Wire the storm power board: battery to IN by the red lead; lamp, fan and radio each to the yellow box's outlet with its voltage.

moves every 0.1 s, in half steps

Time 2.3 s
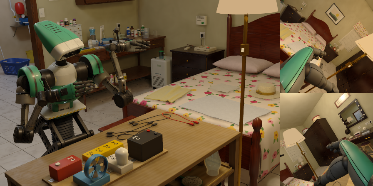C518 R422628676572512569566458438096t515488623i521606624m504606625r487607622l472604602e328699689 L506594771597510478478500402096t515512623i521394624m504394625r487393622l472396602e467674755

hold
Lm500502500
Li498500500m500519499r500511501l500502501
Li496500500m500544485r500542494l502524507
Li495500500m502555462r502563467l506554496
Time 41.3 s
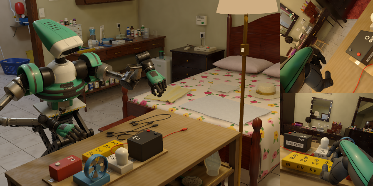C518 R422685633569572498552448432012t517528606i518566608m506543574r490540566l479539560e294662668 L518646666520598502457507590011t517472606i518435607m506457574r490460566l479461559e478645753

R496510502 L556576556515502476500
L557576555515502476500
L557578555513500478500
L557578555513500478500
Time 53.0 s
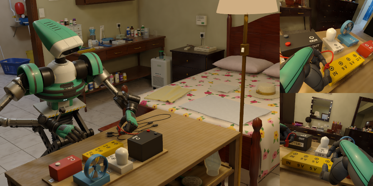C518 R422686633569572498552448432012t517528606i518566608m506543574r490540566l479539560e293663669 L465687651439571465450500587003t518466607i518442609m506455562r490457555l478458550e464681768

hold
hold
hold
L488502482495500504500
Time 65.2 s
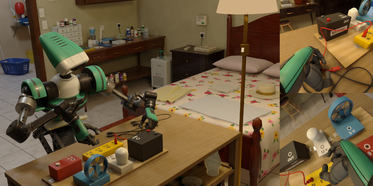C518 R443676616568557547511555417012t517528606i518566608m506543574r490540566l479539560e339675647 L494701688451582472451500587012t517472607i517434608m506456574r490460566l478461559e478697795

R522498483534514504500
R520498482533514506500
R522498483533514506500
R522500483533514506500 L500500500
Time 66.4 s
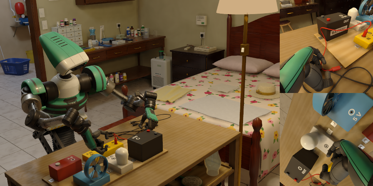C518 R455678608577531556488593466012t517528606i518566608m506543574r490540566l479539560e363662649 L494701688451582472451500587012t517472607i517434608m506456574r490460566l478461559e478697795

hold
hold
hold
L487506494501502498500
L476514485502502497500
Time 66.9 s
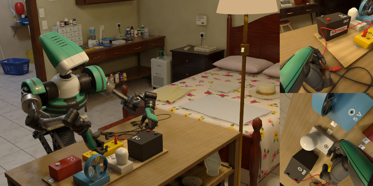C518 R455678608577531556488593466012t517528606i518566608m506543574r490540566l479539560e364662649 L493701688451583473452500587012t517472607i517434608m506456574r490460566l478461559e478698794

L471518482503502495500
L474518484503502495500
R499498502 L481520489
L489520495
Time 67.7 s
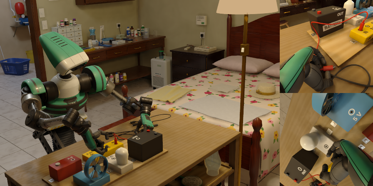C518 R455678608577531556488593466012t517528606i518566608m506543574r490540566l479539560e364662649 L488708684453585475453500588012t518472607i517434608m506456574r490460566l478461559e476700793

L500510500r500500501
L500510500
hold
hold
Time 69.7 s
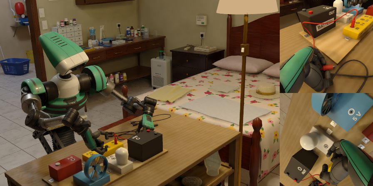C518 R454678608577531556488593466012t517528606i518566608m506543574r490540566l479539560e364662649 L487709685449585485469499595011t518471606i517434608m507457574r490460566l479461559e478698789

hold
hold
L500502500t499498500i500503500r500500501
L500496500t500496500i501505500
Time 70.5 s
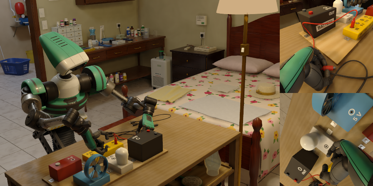C518 R455678608577531556488593466012t517528606i518566608m506543574r490540566l479539560e364662649 L487708685449585485469498595004t517467607i518440608m507456575r490460566l479461560e478698789

Lt500499498i500503498m499500499l500500499
Lt501490495i502510494m500500497r500500497l500500498
Lt502484491i503515490l501500497
Li503515491m500500497r500500497
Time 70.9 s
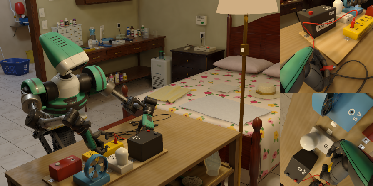C518 R455678608577531556488593466012t517528606i518566608m506543574r490540566l479539560e364662649 L487708685449584485469498595002t518467606i519443607m507456572r490460564l479461558e478698789

Lt501489494i502511494m500500497r500500497l501499497
Lt500491495i501509495m500500497
Lt500490495i501510495m500500497r500500497l500500498
Lm500500497r500499497l500500498
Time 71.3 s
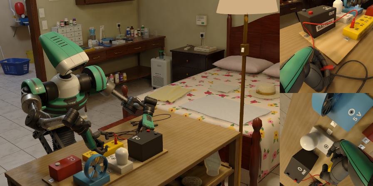C518 R455678608577531556488593466012t517528606i518566608m506543574r490540566l479539560e364662649 L487708685449584485469498595002t518467606i518443608m507456569r490460561l479460555e478698789

hold
Lm500500497r500499497l500499498
hold
L500496500m500500497r500499498l500499498
L500482500
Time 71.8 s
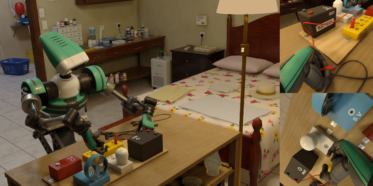C518 R455678608577531556488593466012t517528606i518566608m506543574r490540566l479539560e364662649 L487708685449584485469498595002t518467607i518443608m507456565r490459558l478459553e478698789

L500464497498502499500
L498458489496508492500m500499499r500499499l500499499
L497460480493514485500
L498464472489518480500
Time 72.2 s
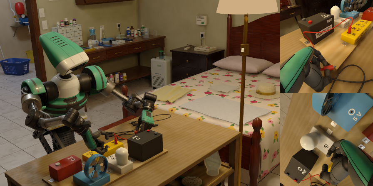C518 R455678608577531556488593466012t517528606i518566608m506543574r490540566l479539560e364662649 L487700682452587485474502597002t518467607i518443608m507455563r490458556l478458551e480696785

L499466467487522476500
L497466463484524474500
L498466462484524474500t501488494i503512493
L498468462484522474500t501486493i503514492
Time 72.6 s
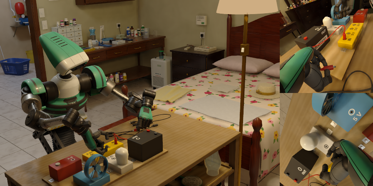C518 R455678608577531556488593466012t517528606i518566608m506543574r490540566l479539560e364662649 L488694675466592483492515599002t518467607i518443608m507455563r490458556l478458551e482693777

L498472462485524472500t501484491i503515490
L498474462485524472500t502482489i504517489
L496472460484524474500t502480488i504518487
L498472462484524474500t502479487i504519486
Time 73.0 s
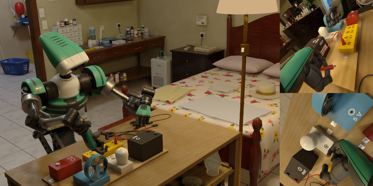C518 R455678608577531556488593466012t517528606i518566608m506543574r490540566l479539560e364662649 L488688666480596478513525596002t519466607i518443609m507455563r490458556l478458551e482689770

L498474462485524472500
L498476462485522472500
L498476462484522474500
L498478462484524474500
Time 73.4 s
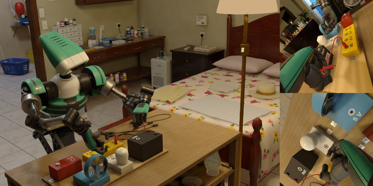C518 R455678608577531556488593466012t517528606i518566608m506543574r490540566l479539560e364662649 L488683658494595470535530589002t519466607i518443609m507455563r490458556l478458551e482686763

L498478462484524474500
L499478460484524474500
L499478460485524472500
L498480462485524472500
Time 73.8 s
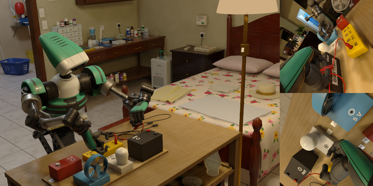C518 R455678608577531556488593466012t517528606i518566608m506543574r490540566l479539560e364662649 L488679649506591460556530577002t519466607i518443609m507455563r490458556l478458551e481681756

L498482462484524474500
L499482463484524474500
L499482463484524474500
L499484463485524472500
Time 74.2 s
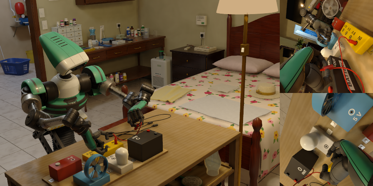C518 R455678608577531556488593466012t517528606i518566608m506543574r490540566l479539560e364662649 L489675641515584448573526563002t519466607i518443609m507455563r490458556l478458551e479677749

L499484460485524472500
L500486461485522472500t501481489i504518488r500499499
L500488461486522475500t500485492i503514491m500499499
L499490463486524475500t500488493i503512492
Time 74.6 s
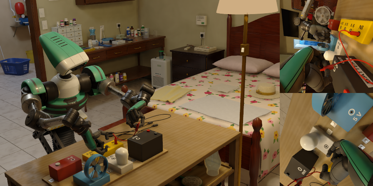C518 R455678608577531556488593466012t517528606i518566608m506543574r490540566l479539560e364662649 L489672632520575437587516547002t519466607i518443609m507455563r490457556l478458551e477672742

L499490463486524475500t499490495i502510494
L500494466486522475500t500489494i503511493
L500498468488518479500t500490495i502510494m500500501
L501506474490514483500
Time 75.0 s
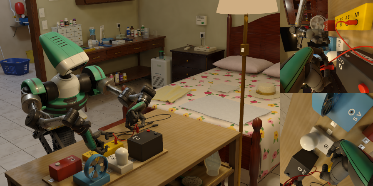C518 R455678608577531556488593466012t517528606i518566608m506543574r490540566l479539560e364662649 L489670624521565427595504531002t517466607i523443609m507454562r490457555l478458551e473666736

L502510480494510488500
L503508490
hold
L499498502498500499500
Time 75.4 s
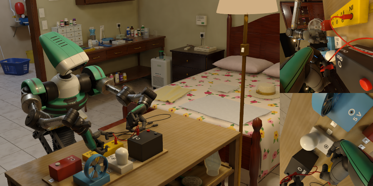C518 R455678608577531556488593466012t517528606i518566608m506543574r490540566l479539560e364662649 L490672621521562424596500527003t517466607i518443609m507454563r490457555l478458551e472664734

hold
hold
L499502504492500494500
L500506507484500488500
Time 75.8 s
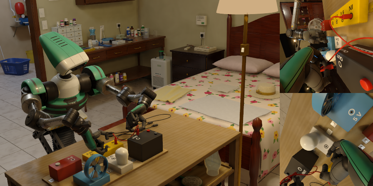C518 R455678608577531556488593466012t517528606i518566608m506543574r490540566l479539560e364662649 L489672621522560423596499527003t517466607i518443609m507454563r490457555l478458551e472666735

L500510510483500490500t502489494i503511493
L500508507487500494500t501490495i502510494
hold
L497504500498500499500t501490495
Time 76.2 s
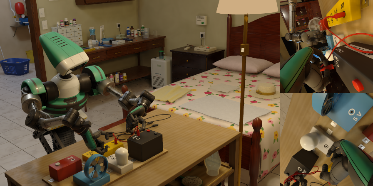C518 R455678608577531556488593466012t517528606i518566608m506543574r490540566l479539560e364662649 L489673622525551418596496527002t517466607i519443609m507454563r490457555l478458551e474673739

hold
hold
hold
L500500500494500498500
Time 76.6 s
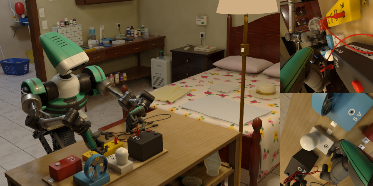C518 R455678608577531556488593466012t517528606i518566608m506543574r490540566l479539560e364662649 L489674622525551418596496527003t517466607i518443609m507454563r490457555l478458551e474673739

L501500498488500496500
L500500500490500497500
L500498500
hold
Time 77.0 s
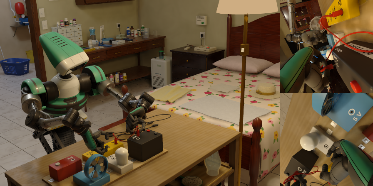C518 R455678608577531556488593466012t517528606i518566608m506543574r490540566l479539560e364662649 L489674622526546415596496527003t517466607i518443609m507454563r490457555l478458551e474676741

hold
hold
L499500502496500499500
L498502503493500500500
L498504503
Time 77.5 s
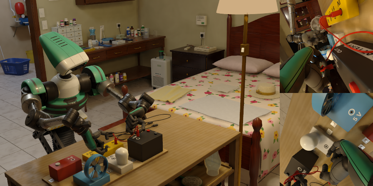C518 R455678608577531556488593466012t517528606i518566608m506543574r490540566l479539560e364662649 L489674622526543413596497527003t517466607i518443609m507454563r490457555l478458551e473677741

L499504502497500500500
L500506500
L500508500
L500508500
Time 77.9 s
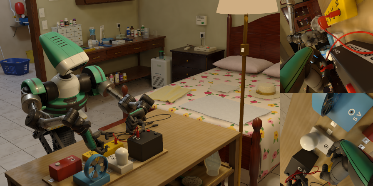C518 R454678608577531556488593466012t517528606i518566608m506543574r490540566l479539560e364662649 L489675622526542413596497527003t517466607i518443609m507454563r490457555l478458551e473679742

L499508502
Lt503488494i503512492
L502506501t502486492i503514491
Lt502484491i503516490
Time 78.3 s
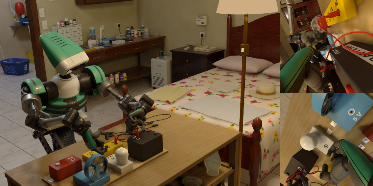C518 R454678608577531556488593466012t517528606i518566608m506543574r490540566l479539560e364662649 L489675622526542413596497527002t517466607i518443609m507454563r490457555l478458551e473679742

Lt502482489i504518488
L500506500t503479487i504520485
L503508500
L503512500
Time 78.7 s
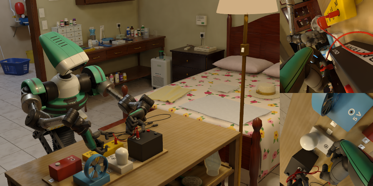C518 R454678608577531556488593466012t517528606i518566608m506543574r490540566l479539560e364662649 L489676622526542413596497527002t517466607i519443609m507454563r490457555l478458551e473679742

L503516500
L504518501
hold
hold
